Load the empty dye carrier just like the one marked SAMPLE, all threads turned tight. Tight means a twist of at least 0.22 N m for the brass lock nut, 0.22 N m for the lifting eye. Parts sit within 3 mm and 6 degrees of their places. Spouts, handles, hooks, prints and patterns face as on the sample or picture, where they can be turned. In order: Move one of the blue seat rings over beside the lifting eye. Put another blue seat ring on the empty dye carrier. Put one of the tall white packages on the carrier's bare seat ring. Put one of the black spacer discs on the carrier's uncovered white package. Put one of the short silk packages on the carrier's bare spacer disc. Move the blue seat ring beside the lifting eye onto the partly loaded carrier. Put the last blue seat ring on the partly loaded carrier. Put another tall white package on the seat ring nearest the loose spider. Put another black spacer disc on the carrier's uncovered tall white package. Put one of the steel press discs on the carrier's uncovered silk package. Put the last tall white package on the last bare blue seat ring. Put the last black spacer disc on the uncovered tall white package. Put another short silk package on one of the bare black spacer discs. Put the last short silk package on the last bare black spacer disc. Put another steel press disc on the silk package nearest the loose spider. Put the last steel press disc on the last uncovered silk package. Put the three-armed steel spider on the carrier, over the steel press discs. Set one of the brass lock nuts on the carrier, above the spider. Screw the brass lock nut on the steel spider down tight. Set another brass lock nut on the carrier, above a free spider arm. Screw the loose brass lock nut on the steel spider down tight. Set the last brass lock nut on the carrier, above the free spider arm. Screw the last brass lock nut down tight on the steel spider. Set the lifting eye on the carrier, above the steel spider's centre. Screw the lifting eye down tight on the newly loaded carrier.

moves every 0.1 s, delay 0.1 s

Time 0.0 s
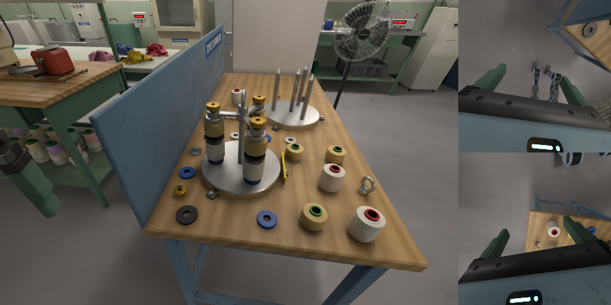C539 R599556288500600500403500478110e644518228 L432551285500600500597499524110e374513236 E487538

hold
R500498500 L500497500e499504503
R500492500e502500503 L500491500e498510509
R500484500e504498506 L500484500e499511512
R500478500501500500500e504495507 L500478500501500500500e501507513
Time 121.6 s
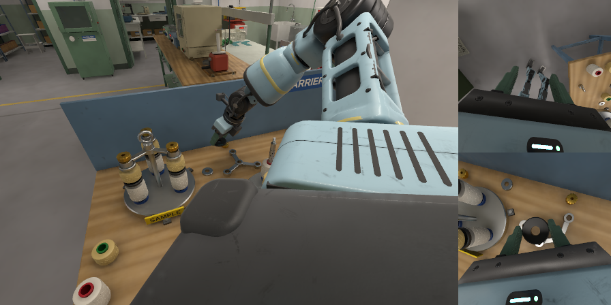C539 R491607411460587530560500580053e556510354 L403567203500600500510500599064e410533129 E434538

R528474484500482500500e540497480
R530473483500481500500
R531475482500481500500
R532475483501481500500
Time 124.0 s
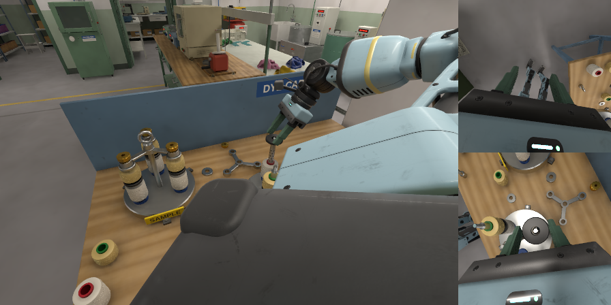C539 R535591386450586494489500599053e597515327 L403567203499600500510500599064e410533129 E434538

R500515500
R500522500
R500529500
R500533500
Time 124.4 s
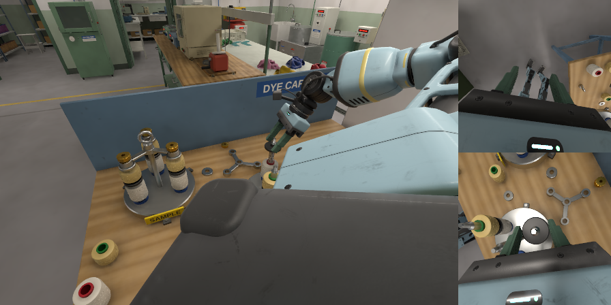C539 R535599386450586494489500599053e597517329 L403567203499600500510500599064e410533129 E434538

R500533500
R500525500
R500515500
R500506499
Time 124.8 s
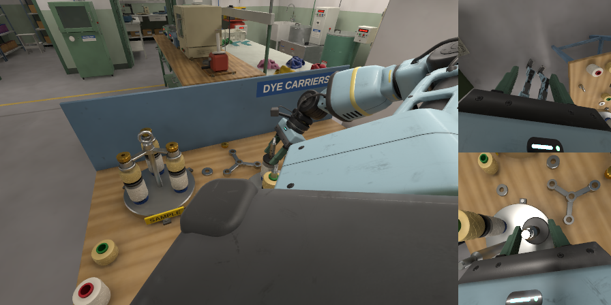C539 R535611386450586494488500599053e596522333 L403567203499600500510500599064e410533128 E434538

hold
hold
R500500500500500500516
hold
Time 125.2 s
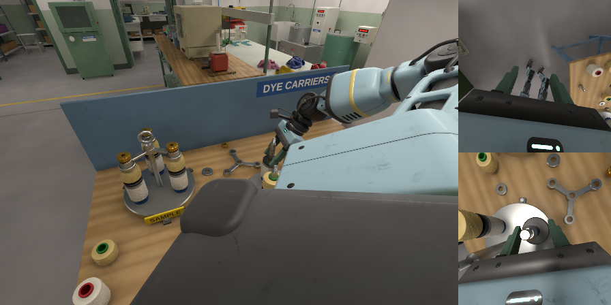C539 R535612386450586494489500599053e596523333 L403567203499600500510500599064e410533129 E434538

hold
hold
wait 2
R500490500
R500479500500499500500
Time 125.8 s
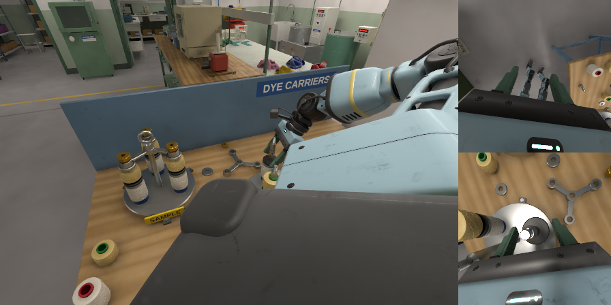C539 R535612386450586494489500599069e596523333 L403567203499600500510500599064e410533129 E434538

R500468498500493500500
R499462497500487500500
R498463496499483501500
R497468495499481501500
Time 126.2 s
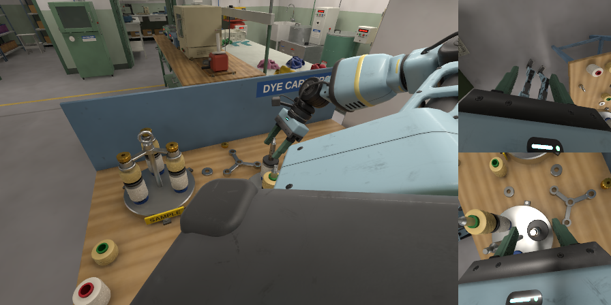C539 R535599385451586490479500598069e596519331 L403567203499600500510500599064e410533129 E434538

R494471494500481501500
R491474491500481501500
R485480487499480501500
R481487484499480501500
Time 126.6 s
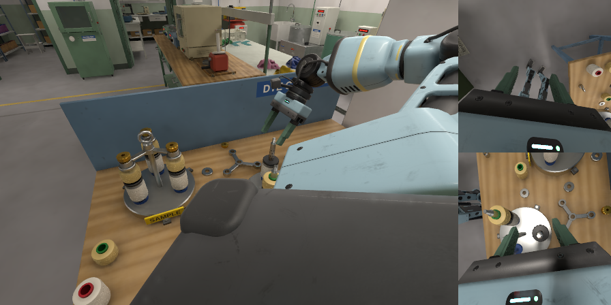C539 R532586382455586476453500588069e595519332 L403567203499600500510500599064e410533129 E434538

R479496482499481501500
R478504481499481501500
R479510482499481501500
R480514483499481501500
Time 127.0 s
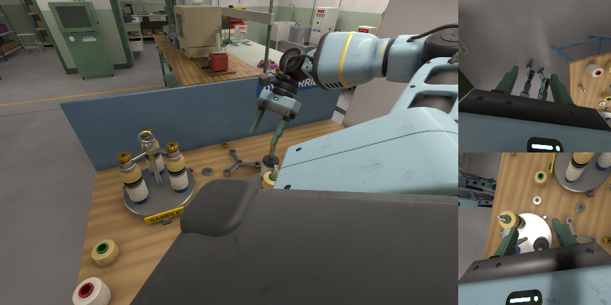C539 R523584375463585463429500571069e591521337 L403567203499600500510500599064e410533129 E434538

R481516484499480500500
R482517484500480501500
R483518485500481501500
R484519486499481500500
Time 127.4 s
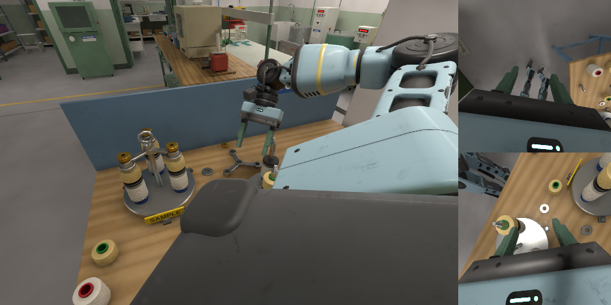C539 R515591368475584452412500547069e585526345 L403567203499600500510500599064e410533129 E434538

R484520486499481500500
R485521487499481500500
R486521487499481501500
R486521488499481501500
